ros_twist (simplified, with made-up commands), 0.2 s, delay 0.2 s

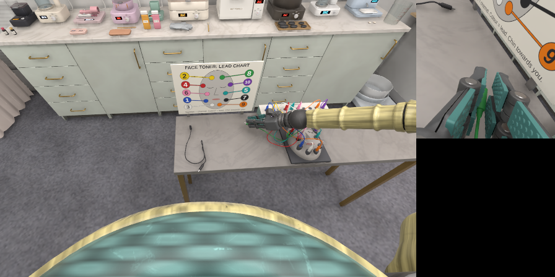R 782 -219 68, 42 73 -54, 87 -50 0, 11. Base. Camera 125 -2 809, 60 0 -80, 0 -100 0

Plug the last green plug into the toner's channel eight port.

twist: {linear: {x: -0.004, y: -0.060, z: 0.173}, angular: {x: -0.15, y: 0.10, z: 0.03}}
gripper: {position: 0.006}
cmd_vel: {linear: {x: 0.000, y: 0.000}, angular: {z: 0.00}}
